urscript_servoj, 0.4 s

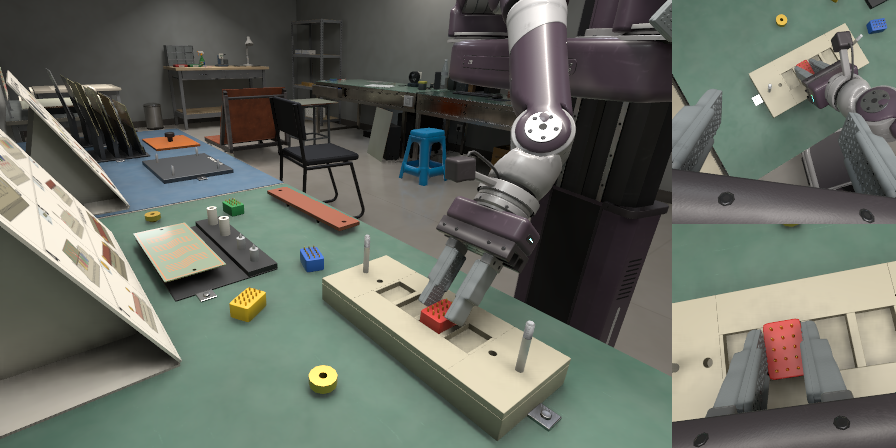R joints -62 64 50 27 107 -28 110, 417 261 56, 60 16 -78, 26 -96 0, 29. L joints 63 3 18 128 55 44 48, 301 379 352, 53 -23 -82, -40 -92 -1, 94. Torso joints 878. Base. Camera 678 585 324, -33 -86 -39, -93 36 2
servoj([-1.0777, 1.1224, 0.8783, 0.4755, 1.8714, -0.4965, 1.9189]) # right
rq_move(178) # right
servoj([1.0988, 0.0470, 0.3061, 2.2316, 0.9684, 0.7761, 0.8399]) # left
rq_move(0) # left
set_torso([0.878])
set_base([0.000, 0.000, 0.0000])

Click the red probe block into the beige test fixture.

servoj([-1.0774, 1.1244, 0.8730, 0.4784, 1.8751, -0.4963, 1.9146]) # right
rq_move(110) # right
servoj([1.0989, 0.0478, 0.3070, 2.2311, 0.9695, 0.7753, 0.8383]) # left
